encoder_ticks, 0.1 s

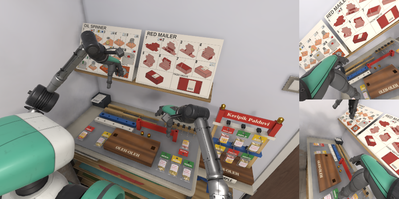R joints 9 105 23 106 134 -65 -17, 446 -279 341, 5 24 -97, 74 64 19, 96, tips 15 -12 123, 21 106 124, 4 106 125, -13 107 122, -28 104 102. L joints 124 2 -54 62 61 -115 51, 502 -24 486, 0 0 -100, -100 0 0, 96, tips 15 12 123, 21 -106 124, 4 -106 125, -13 -107 122, -28 -104 102. Torso joints 230. Base. Camera -51 -372 841, 77 25 -59, 32 -95 3
2153,3240,2315,3259,3578,1314,1854,96,15,-12,123,21,106,124,4,106,125,-13,107,122,-28,104,102,3462,2069,1437,2759,2747,739,2625,96,15,12,123,21,-106,124,4,-106,125,-13,-107,122,-28,-104,102,230,0,0,2048

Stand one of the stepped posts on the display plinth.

2162,3239,2316,3268,3574,1312,1864,96,15,-12,123,21,106,124,4,106,125,-13,107,122,-28,104,102,3464,2067,1436,2756,2747,738,2623,96,15,12,123,21,-106,124,4,-106,125,-13,-107,122,-28,-104,102,230,28,-40,2028
